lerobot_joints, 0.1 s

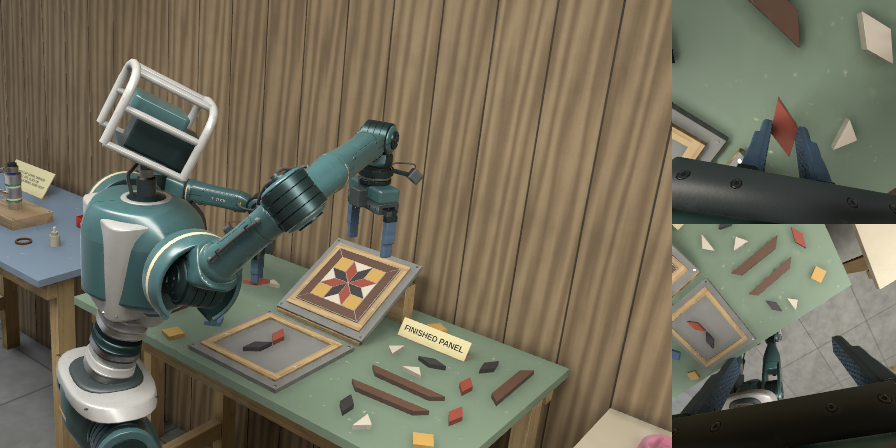R joints -16 135 40 97 -45 98 -147, 382 -292 401, 0 0 -100, 0 -100 0, 110. L joints 78 63 -86 102 -97 84 -5, 451 329 68, 1 1 -100, 69 73 1, 29. Torso joints 423. Base. Camera -456 -1486 923, 51 80 -32, 86 -51 8
{"right_j1.pos": -15.8, "right_j2.pos": 134.8, "right_j3.pos": 39.8, "right_j4.pos": 97.3, "right_j5.pos": -44.9, "right_j6.pos": 98.0, "right_j7.pos": -147.1, "right_grip.pos": 100, "left_j1.pos": 78.3, "left_j2.pos": 63.4, "left_j3.pos": -86.3, "left_j4.pos": 101.7, "left_j5.pos": -97.1, "left_j6.pos": 84.4, "left_j7.pos": -4.8, "left_grip.pos": 26, "t1.pos": 422.8, "forward.pos": 0.0, "left.pos": 0.0, "turn_left.pos": 0.0}

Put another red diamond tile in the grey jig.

{"right_j1.pos": -15.8, "right_j2.pos": 134.7, "right_j3.pos": 39.7, "right_j4.pos": 97.4, "right_j5.pos": -45.0, "right_j6.pos": 97.9, "right_j7.pos": -147.1, "right_grip.pos": 100, "left_j1.pos": 77.4, "left_j2.pos": 59.8, "left_j3.pos": -86.0, "left_j4.pos": 108.9, "left_j5.pos": -98.1, "left_j6.pos": 85.5, "left_j7.pos": 0.8, "left_grip.pos": 24, "t1.pos": 423.6, "forward.pos": -0.2, "left.pos": 0.0, "turn_left.pos": 0.0}
